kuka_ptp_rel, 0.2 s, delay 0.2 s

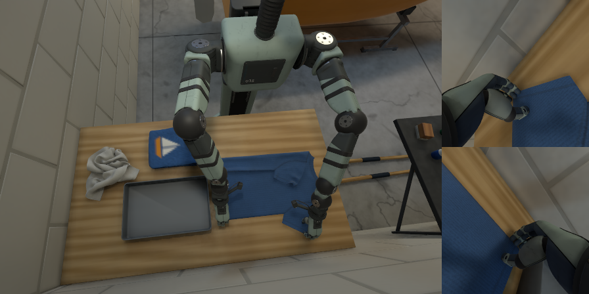R joints 107 12 21 89 16 19 -14, 590 -177 17, 1 0 -100, 100 0 1, 29, tips 12 19 104, 18 60 106, 3 60 105, -10 61 102. L joints 92 10 36 54 24 1 -29, 681 162 15, 0 -1 -100, -100 0 0, 29, tips 13 -19 104, 18 -60 105, 4 -60 105, -10 -60 102. Torso joints 754. Base. Camera 636 -225 982, -35 7 -94, 11 99 3

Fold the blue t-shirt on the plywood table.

R: PTP_REL {A1 -0.63, A2 -0.20, A3 -0.02, A4 -0.68, A5 -0.15, A6 -0.08, A7 -0.04}
L: PTP_REL {A1 -0.64, A2 -0.38, A3 -0.08, A4 -1.03, A5 -0.16, A6 -0.33, A7 -0.06}
L: GRIP(28.7)
